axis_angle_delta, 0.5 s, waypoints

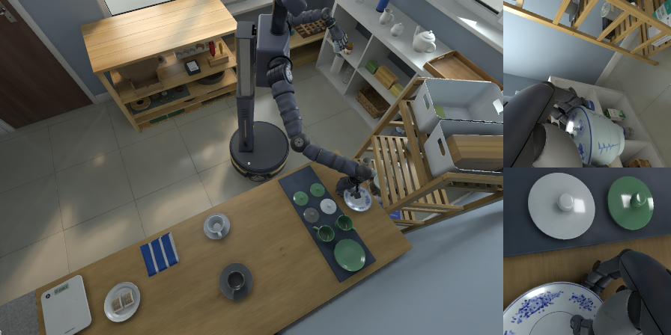R 464 -674 23, 51 -13 -85, -83 20 -53, 24, tips 15 27 124, 23 66 125, 6 66 125, -10 40 66, -22 39 60. L 503 389 115, 43 17 -89, -50 86 -8, 64, tips 15 -8 124, 21 -86 125, 4 -89 126, -12 -90 122, -27 -84 109. Base. Camera -26 -1144 1201, -2 45 -89, 100 5 1

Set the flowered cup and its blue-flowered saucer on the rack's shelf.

right position: 0.0 0.0 -0.1; rotation: 0.71 -0.70 -0.06 0.5; gripper: 1.3; thumb: 0.0 0.4 0.0; index: 0.1 -0.7 0.1; middle: 0.0 -0.7 0.0; ring: 0.0 0.0 0.0; little: 0.0 0.0 0.0
left position: 0.0 -0.1 0.1; rotation: -0.69 0.71 -0.16 0.8; gripper: 5.0; thumb: 0.0 -2.3 -0.2; index: -0.2 1.3 0.0; middle: 0.0 0.7 -0.1; ring: 0.0 0.3 0.0
base: 0.0 0.0 0.0
